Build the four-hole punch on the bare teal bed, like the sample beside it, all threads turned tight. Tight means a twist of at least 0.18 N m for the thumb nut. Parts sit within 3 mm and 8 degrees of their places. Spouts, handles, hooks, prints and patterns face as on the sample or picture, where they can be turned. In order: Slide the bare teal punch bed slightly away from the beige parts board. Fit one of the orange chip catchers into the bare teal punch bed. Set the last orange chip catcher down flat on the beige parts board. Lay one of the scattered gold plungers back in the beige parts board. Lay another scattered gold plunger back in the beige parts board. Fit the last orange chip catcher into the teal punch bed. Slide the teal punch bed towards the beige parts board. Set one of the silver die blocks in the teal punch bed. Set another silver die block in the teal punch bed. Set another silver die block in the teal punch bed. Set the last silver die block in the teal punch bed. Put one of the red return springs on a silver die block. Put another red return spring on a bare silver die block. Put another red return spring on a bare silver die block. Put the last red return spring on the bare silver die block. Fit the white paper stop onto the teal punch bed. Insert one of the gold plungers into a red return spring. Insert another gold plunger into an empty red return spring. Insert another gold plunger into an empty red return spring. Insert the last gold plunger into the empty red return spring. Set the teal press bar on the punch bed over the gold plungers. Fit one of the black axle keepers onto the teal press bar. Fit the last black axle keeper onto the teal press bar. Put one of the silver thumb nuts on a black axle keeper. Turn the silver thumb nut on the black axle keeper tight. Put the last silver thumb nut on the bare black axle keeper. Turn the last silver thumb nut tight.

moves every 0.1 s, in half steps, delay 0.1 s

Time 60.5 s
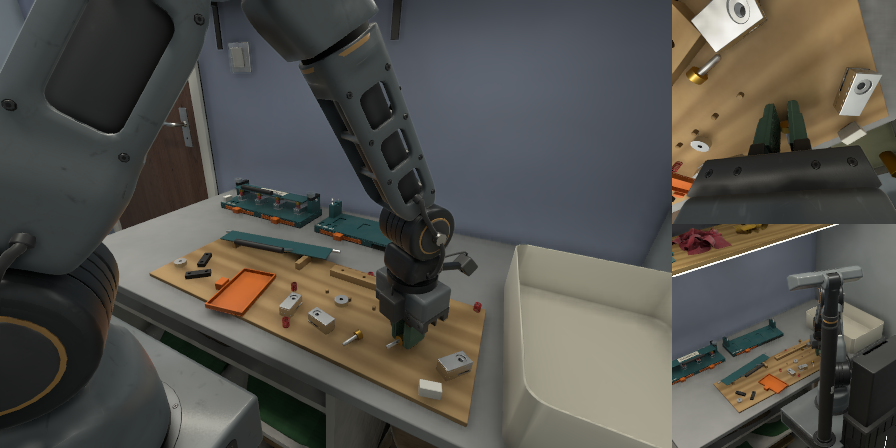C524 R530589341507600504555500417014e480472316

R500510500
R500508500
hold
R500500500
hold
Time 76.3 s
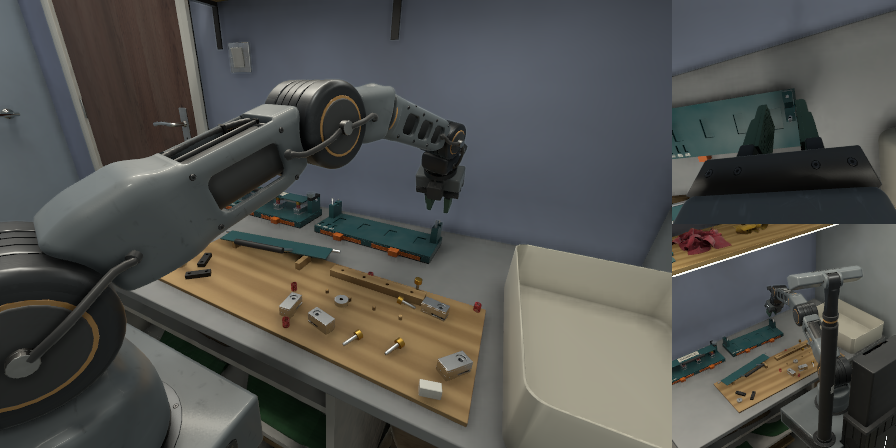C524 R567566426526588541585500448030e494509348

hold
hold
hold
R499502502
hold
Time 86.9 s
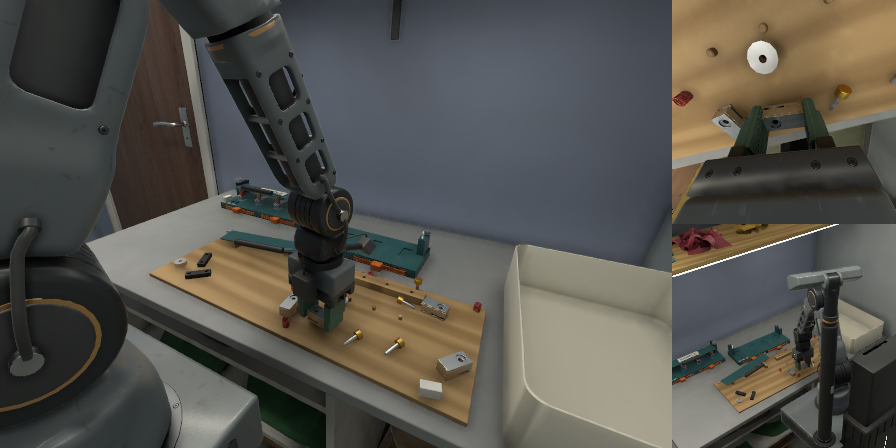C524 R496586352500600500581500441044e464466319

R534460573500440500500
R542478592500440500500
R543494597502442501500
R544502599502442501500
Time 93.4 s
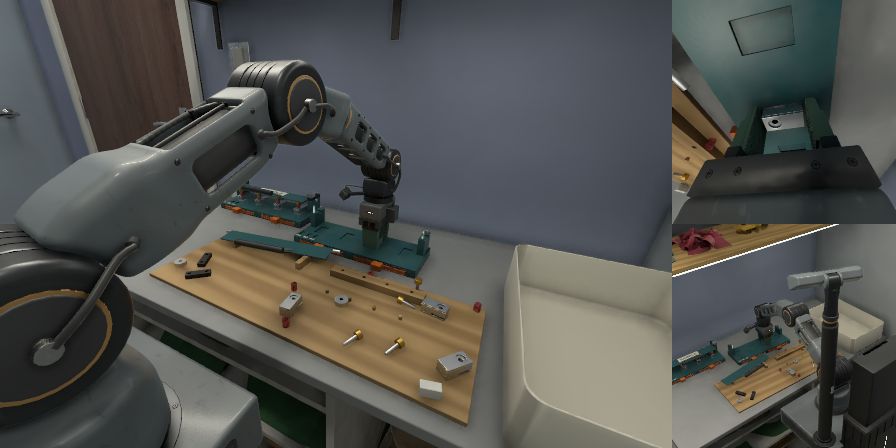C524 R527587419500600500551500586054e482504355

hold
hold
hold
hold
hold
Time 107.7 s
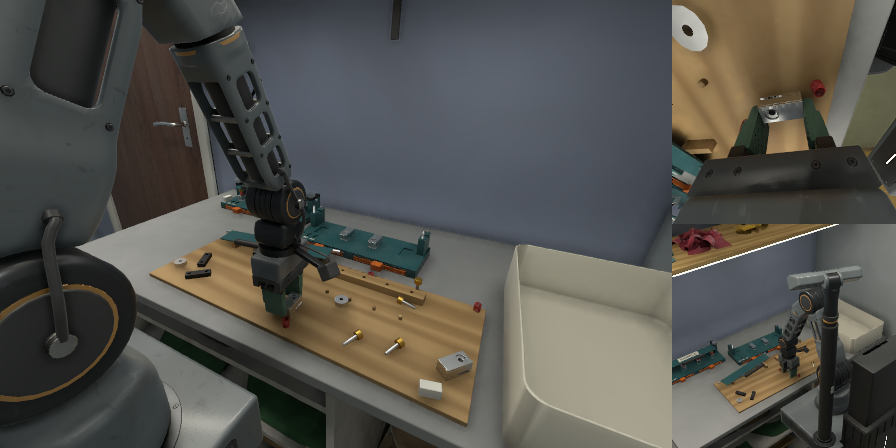C524 R479586363500600499460500408044e455465321

R506452528500448500500
R509458540498436499500
R512466550500434500500
R512476556499434502500
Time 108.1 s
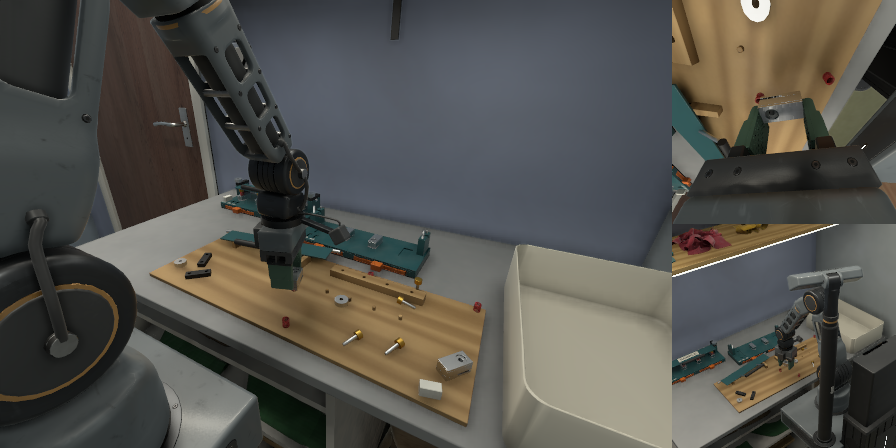C524 R480577368501600500491500400044e453463319

R513480558500434500500
R514482560500432500500
R514484560502432501500
R514486560502434501500
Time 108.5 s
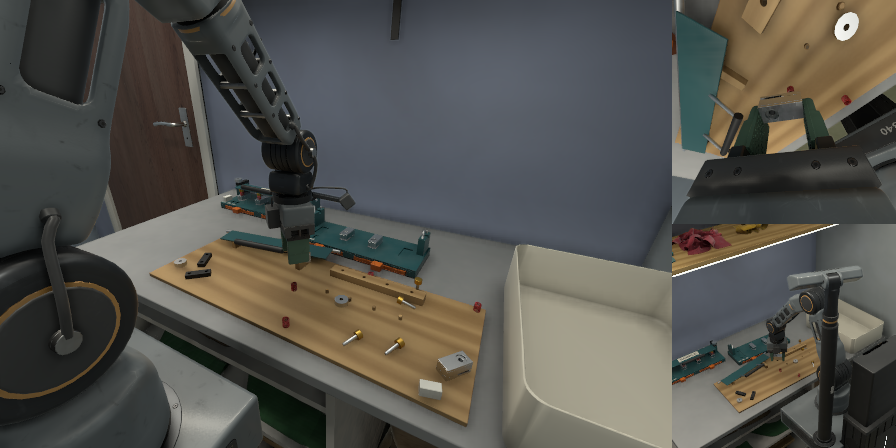C524 R483572382500600499546499411044e456466326

R514486560500434500500
R514486560501434498500
R513488561501434498500
R511488560500434500500
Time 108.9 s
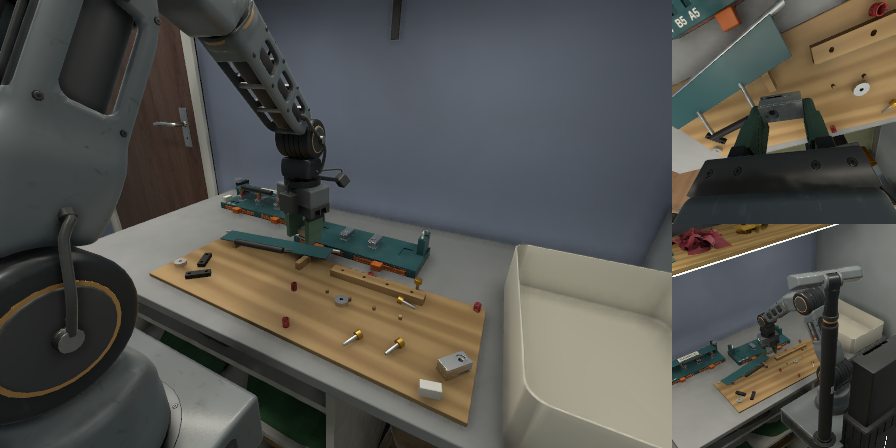C524 R486570393500600499579500439044e457469331

R513490561500432500500
R514490560502434501500
R514490560502434501500
R514492560500434500500
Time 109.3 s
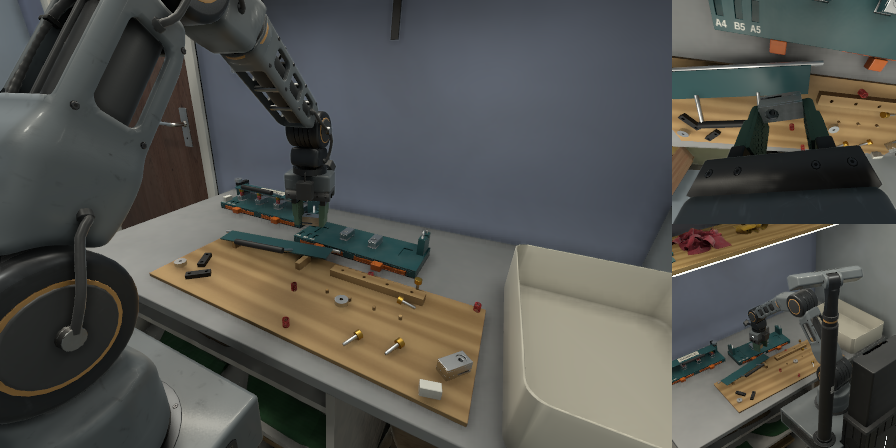C524 R489568407500600499599500485044e460475339

R514494560501434498500
R513496561503434500500
R513496561502434501500
R514498562500434500500
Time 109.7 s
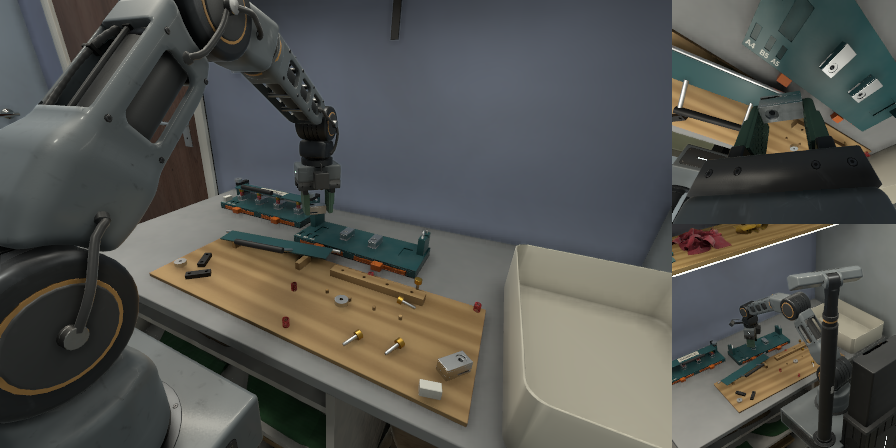C524 R492566420500600500594500534044e462482348

R514502560500434500500
R514510557500434500500
R512522553503438500500
R507550536503460500500
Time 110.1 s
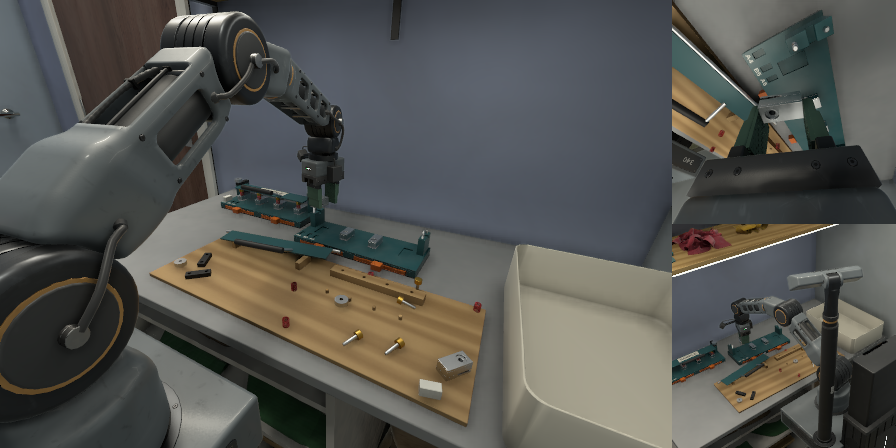C524 R495567433499600499566501575044e465494357

R503572515
R502572504
R500556500
R500530500
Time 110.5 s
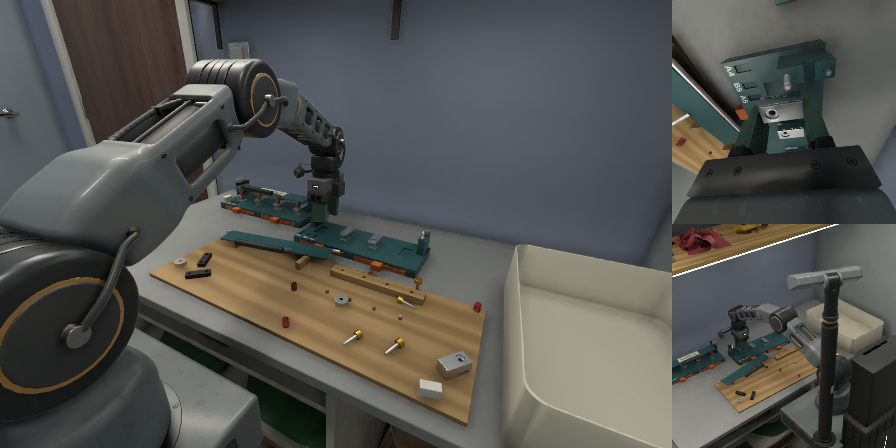C524 R496580438500600499551501586044e467504363

hold
hold
hold
R498502499
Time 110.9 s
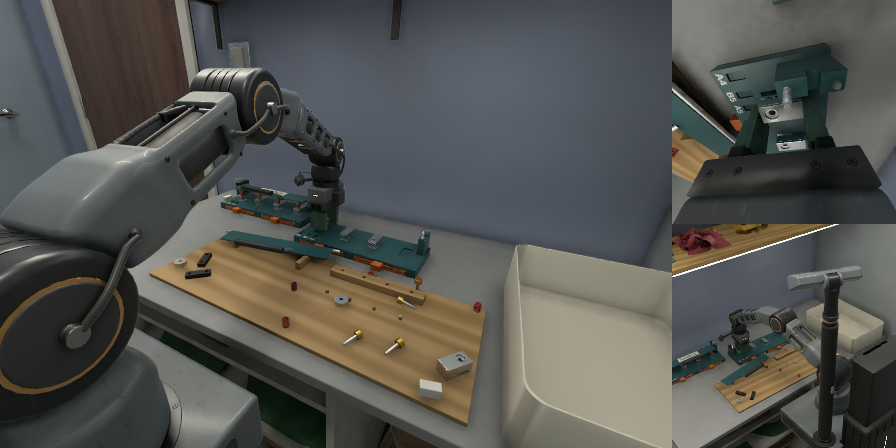C524 R496584438500600500552500586044e467506363

R498504499
R498506499
R500508500
R500510500
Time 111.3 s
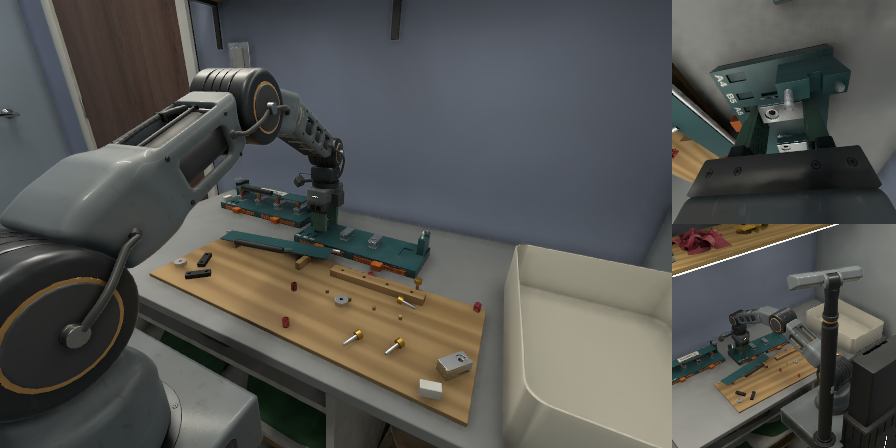C524 R495586437500600500552501586044e467506363

R500512500
R500514500
R500516500
R500524500
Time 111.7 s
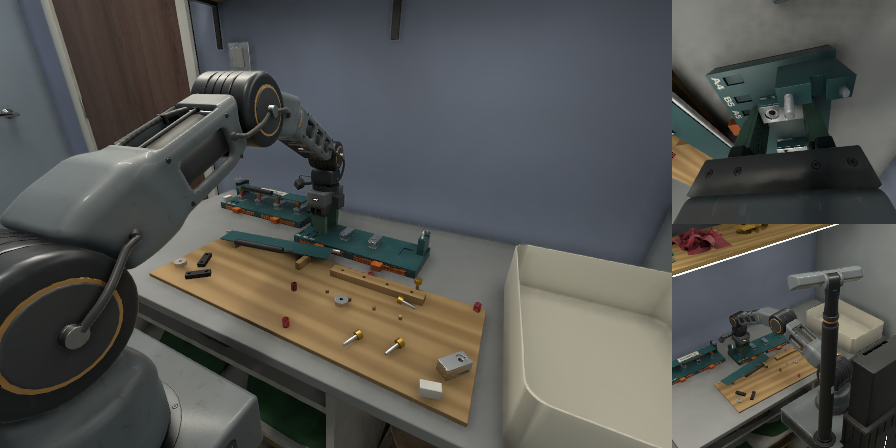C524 R496587437499600500552500586044e467507364

R498528499
R498534499
R498538499
hold
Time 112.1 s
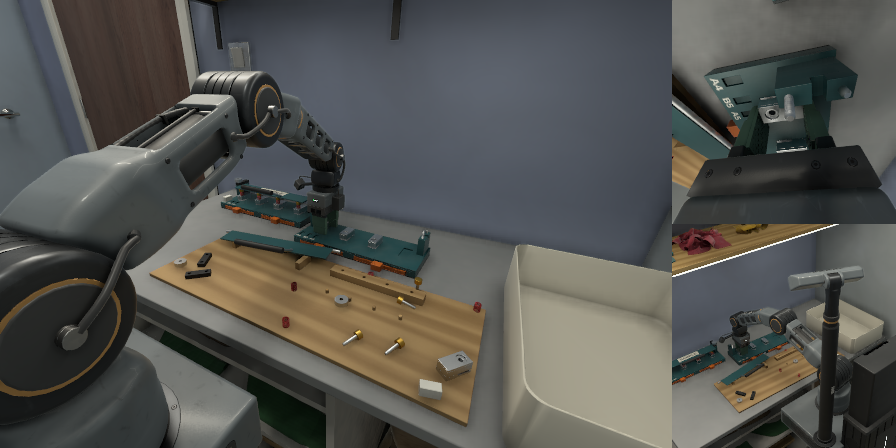C524 R496588438499600501552499586044e467507364

R498536499
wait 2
R498520499
R498504499
R498498499
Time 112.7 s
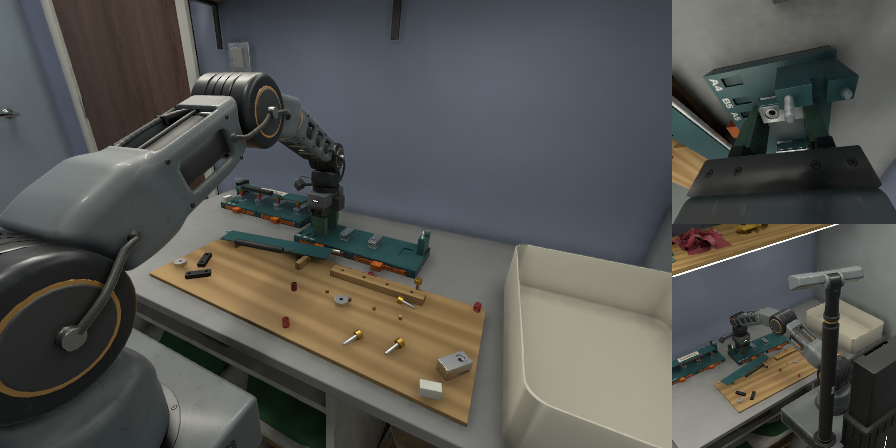C524 R496588438499600501552500586044e467507364

R498496499
hold
hold
R498496499499500502510
R498496499499500502506
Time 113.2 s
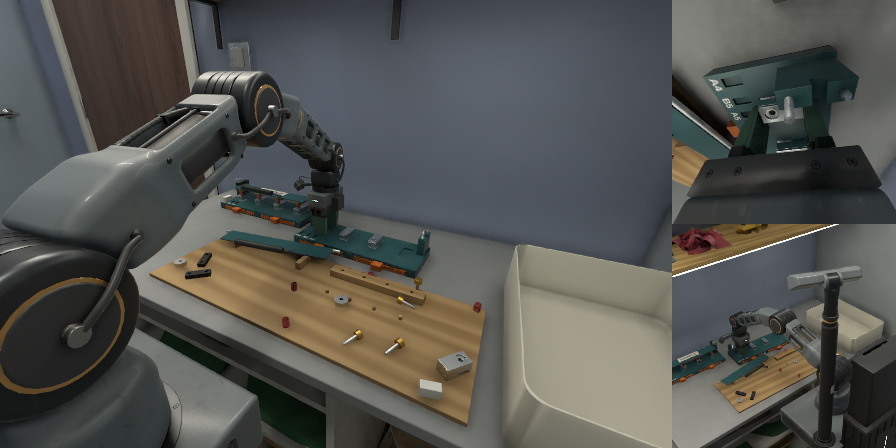C524 R496588438500600500552500586044e467506364

hold
hold
hold
hold
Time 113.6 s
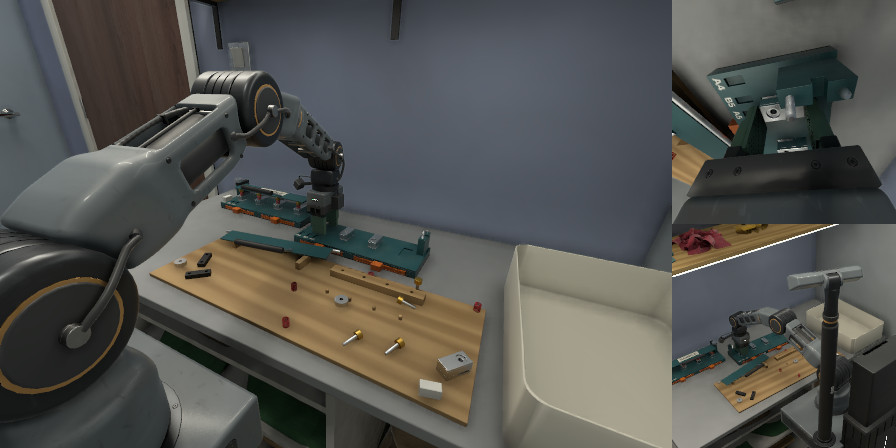C524 R495587437499600499552501586050e467506364

hold
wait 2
R500476500
R500448500
R502420497
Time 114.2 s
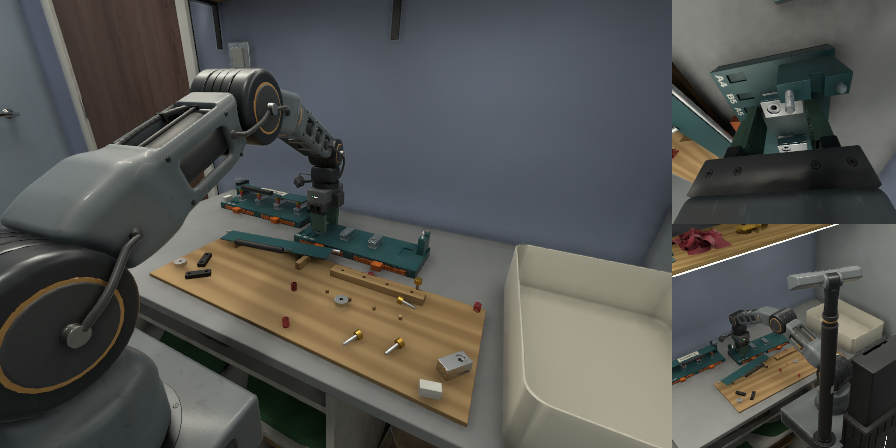C524 R495584437499600499552501586050e467506363

R507410488500502500504
R519430456500508500500
R533460426500512500500
R541486410500516500500
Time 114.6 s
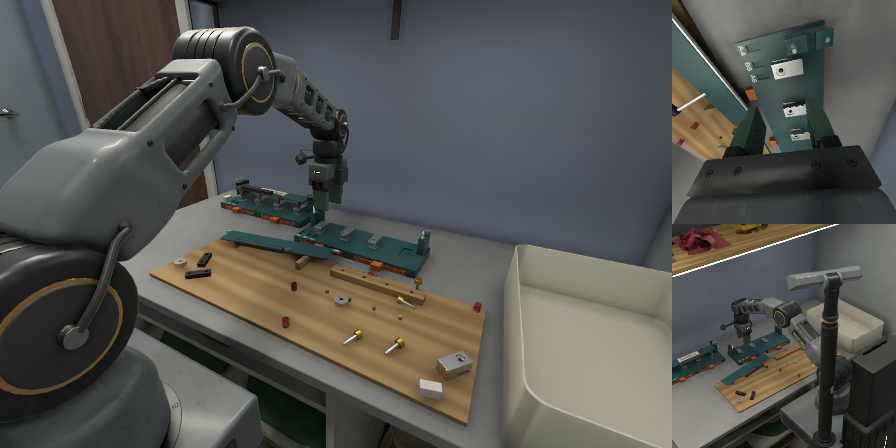C524 R498568431500600500555500584054e466495358

R543498404498516499500
R541506403498516499500
R543508404500516500500
R543508404499516502500
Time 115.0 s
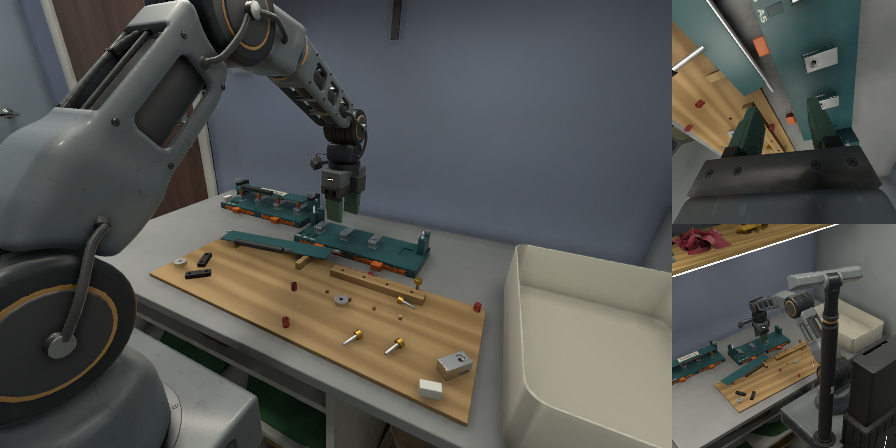C524 R507568410500600500565500576054e468482345

R543506404497516500500
R542508405498516499500
R542508405500516500500
R543508404500516500500
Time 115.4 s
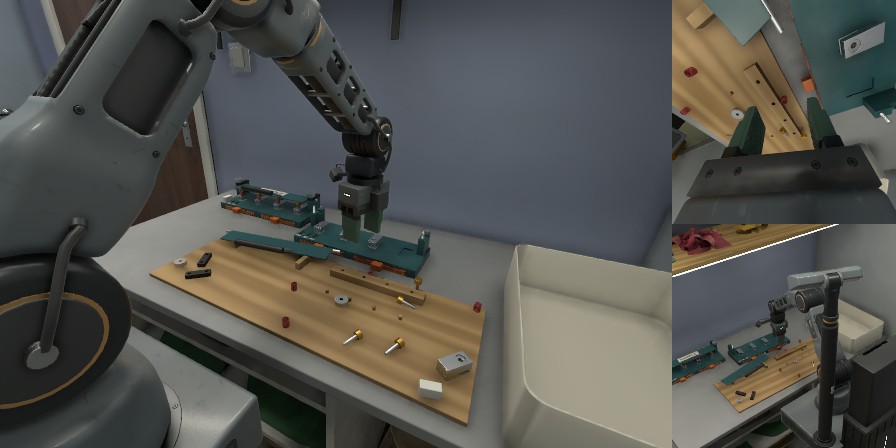C524 R516569389500600500573500568054e471476334

R542508405498516499500
R540510407498516499500
R543512404500516500500
R543510404500516500500
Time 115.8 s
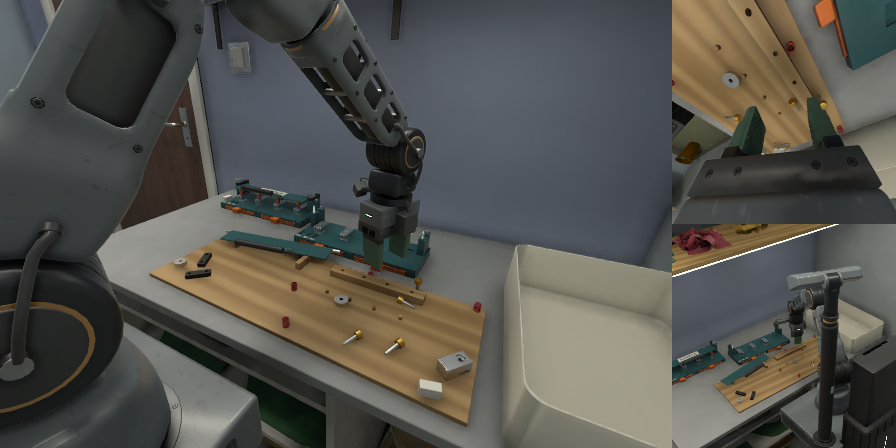C524 R526571369500600500581500558054e473472325

R542510405497516500500
R542510405497516500500
R543512404498516499500
R542514405498516499500
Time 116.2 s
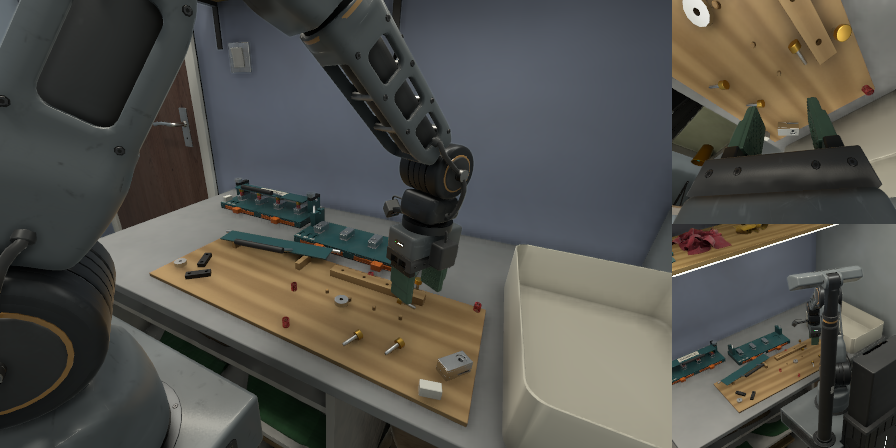C524 R535574348499600500588501548054e476470317

R539518411500516500500
R532522431500516500500
R524524450498516499500
R513516474
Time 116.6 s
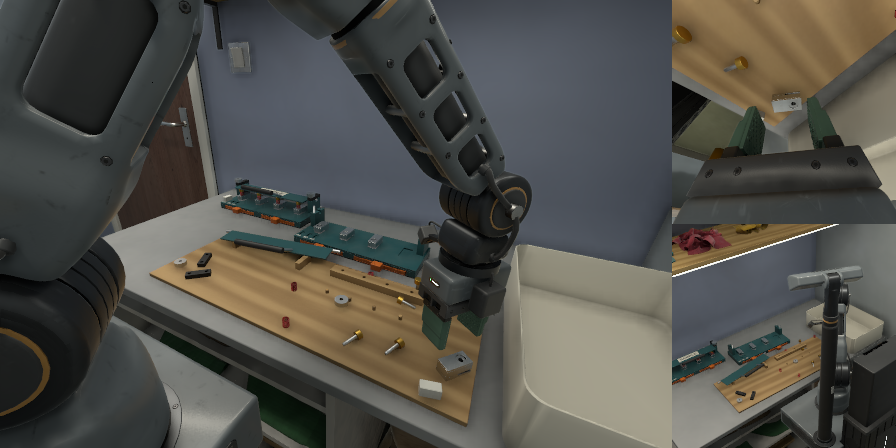C524 R542578330499600500593501537054e481471310

R503506492
hold
hold
R500520500500502500500
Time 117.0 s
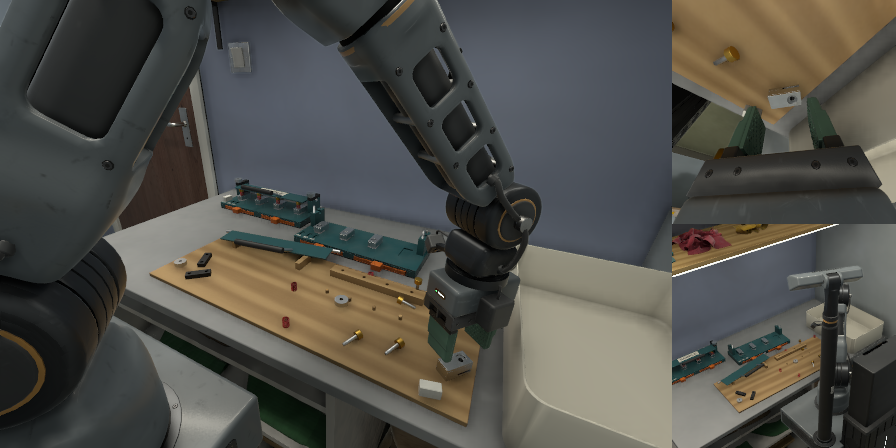C524 R543579328500600499594500535054e483472310

R500538500
R501542498
R502532501
R500518500
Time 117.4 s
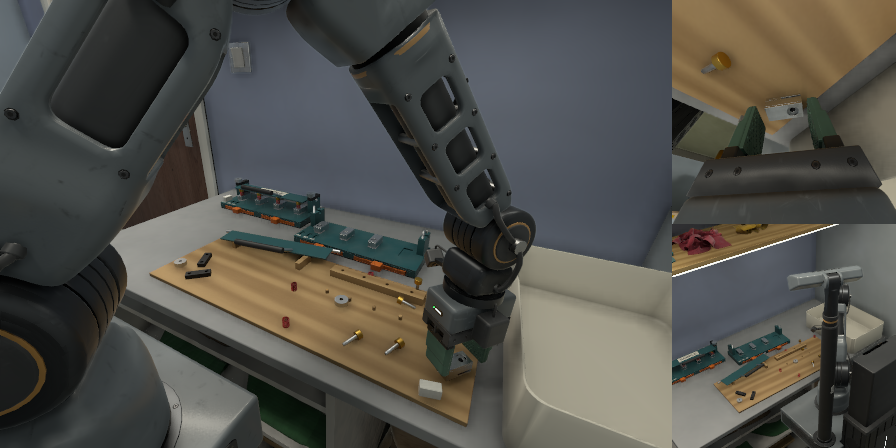C524 R543586328500600499594501534054e486475311

R500506500
hold
R500500500500500500483
hold
hold
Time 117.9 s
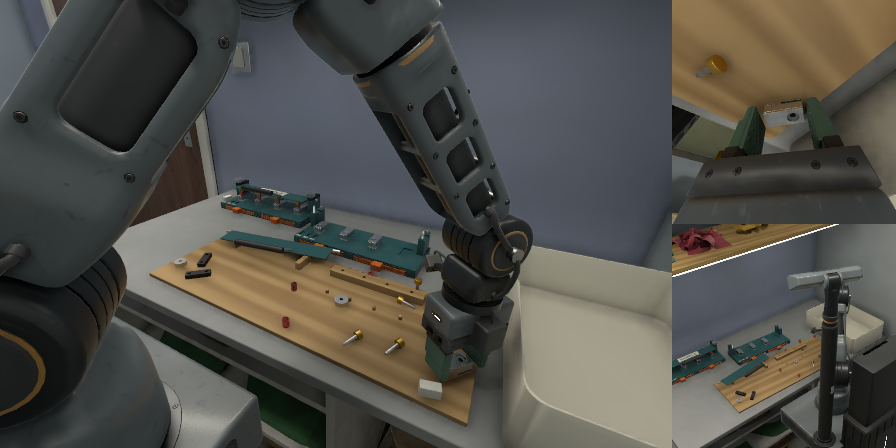C524 R543588328500600499594500534054e488476311

hold
hold
hold
hold
R500500500500500500504
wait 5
R499476502
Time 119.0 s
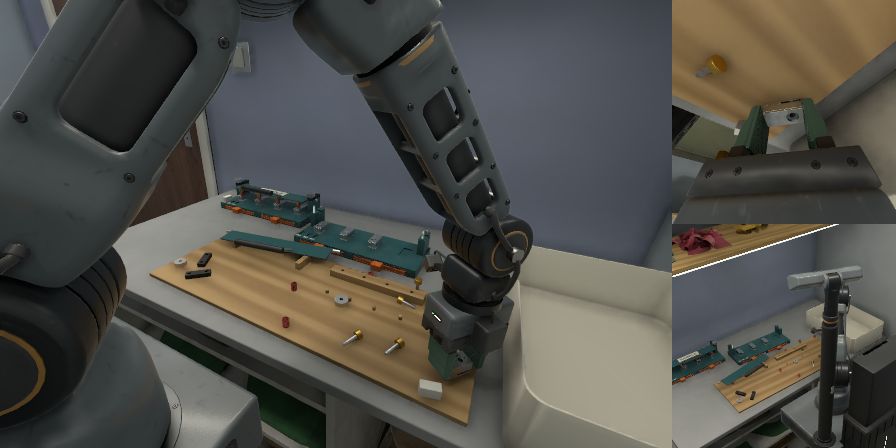C524 R543588328500600499594500534044e488476311

R499452504500504500500
R500440523500528500500
R501444547500552500500
R501454567500562500500
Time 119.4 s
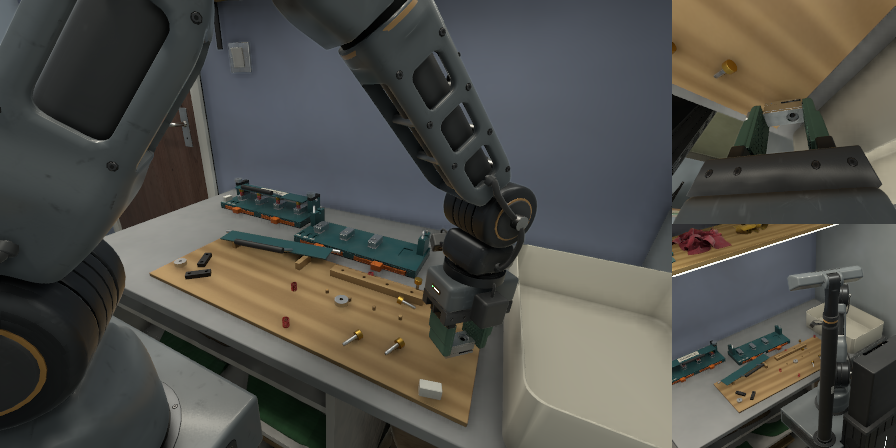C524 R543578331500600499598500520044e483473310

R499466576500564500500
R500474581502566501500
R501478582502566501500
R501480582500566500500
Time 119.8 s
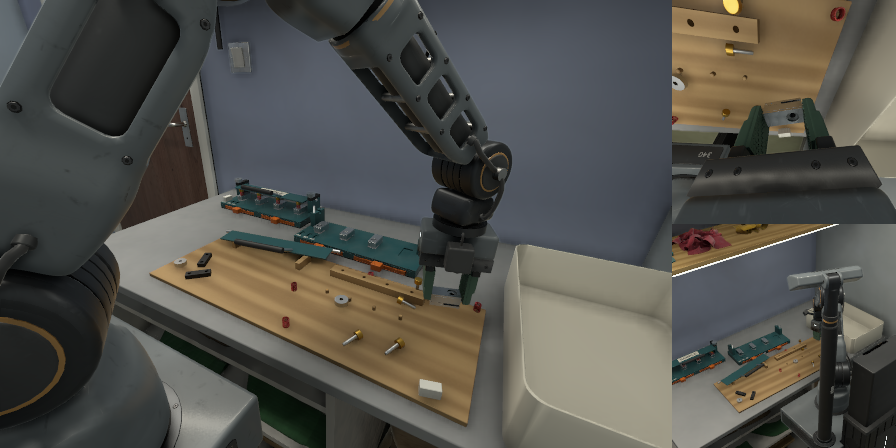C524 R543571348499600499596500472044e481473316

R501484582500566500500
R500484584501566498500
R500486584501566498500
R500486584503564500500
